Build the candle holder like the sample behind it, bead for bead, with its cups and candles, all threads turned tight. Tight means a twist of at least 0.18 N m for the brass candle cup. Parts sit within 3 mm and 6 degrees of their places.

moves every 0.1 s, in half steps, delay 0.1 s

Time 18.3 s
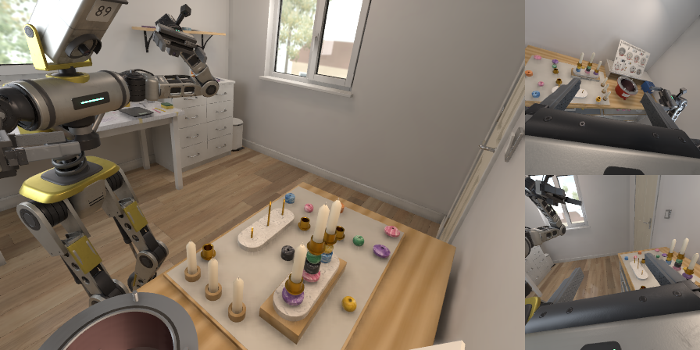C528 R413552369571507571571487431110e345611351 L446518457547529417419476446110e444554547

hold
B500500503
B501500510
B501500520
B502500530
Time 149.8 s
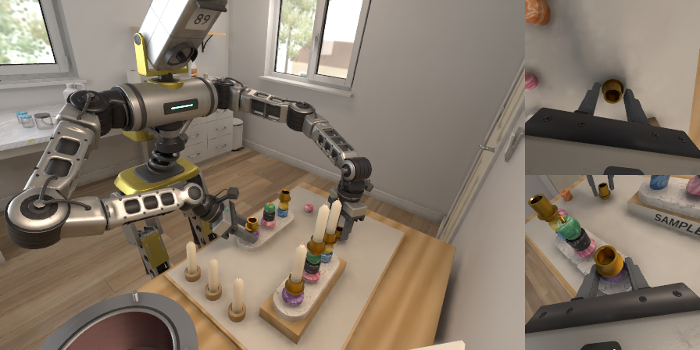C528 R504627398578561514518500402044e408579343 L568630408500600500535500406043e537560471

L502500501500500500472
hold
L498492499500502500500
L494476498500508500500
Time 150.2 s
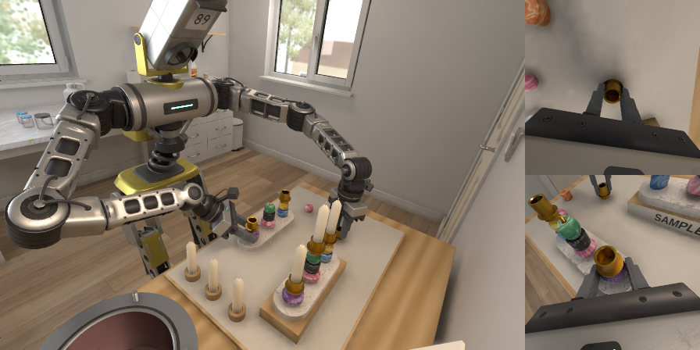C528 R504627398578561514518500402044e408579343 L568630408500600500535500406028e537560471

L481458501500514500500
L457448505500520500500
L436442505500526500500
L424444506500528500500
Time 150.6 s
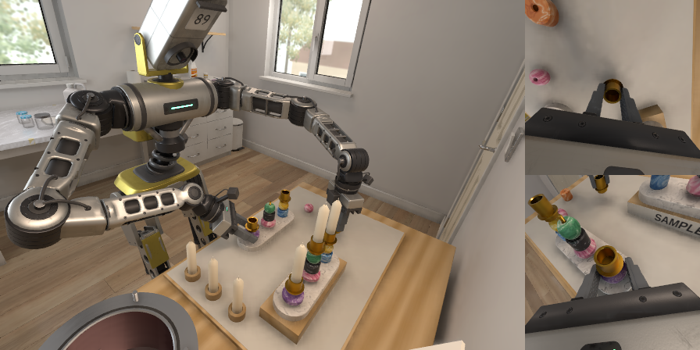C528 R504627398578561514518500402044e408579343 L564622408500600500526500404028e539555475

L417446508500530500500e507460527
L412448509501532502500
L410452508501530502500
L409454508499530502500
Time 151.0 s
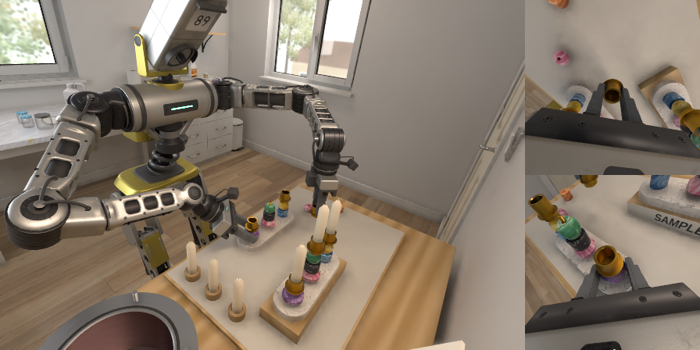C528 R504627398578561514518500402044e408580343 L546611410501600500504500400028e540547481

L408458509500532500500
L406460509502532501500
L409468506502530501500
L415476505499526502500
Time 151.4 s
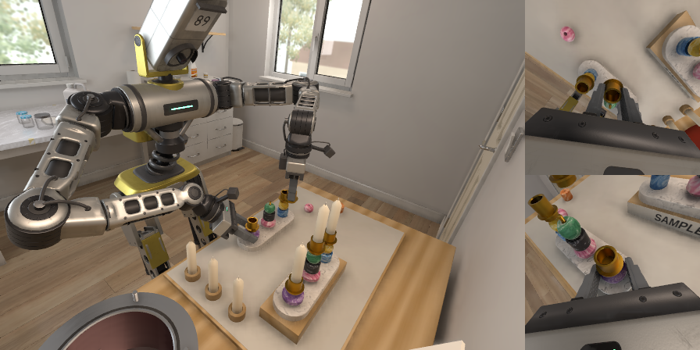C528 R504627398578561514518500402044e408580343 L526601412501600500481500402028e540542483

L434490506499520502500
L455506504499516502500
L475512501502510501500
L491508502
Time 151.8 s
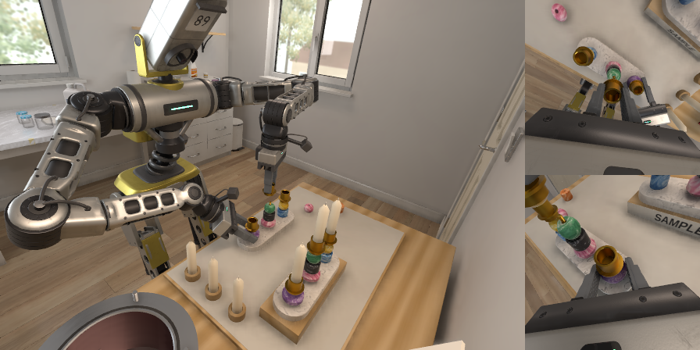C528 R504627398578561514518500402044e408580343 L512599413500600500466500406028e539541480

hold
hold
hold
L512502495
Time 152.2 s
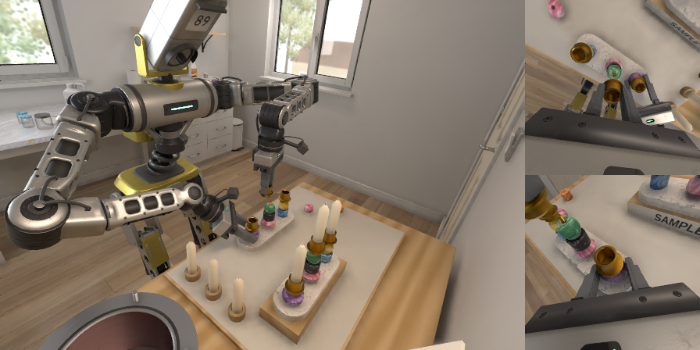C528 R504627398578561514518500402044e408580343 L511600414500600501464501407028e539541480

L523504492
L521510493498500501500
L514514496
L505514497
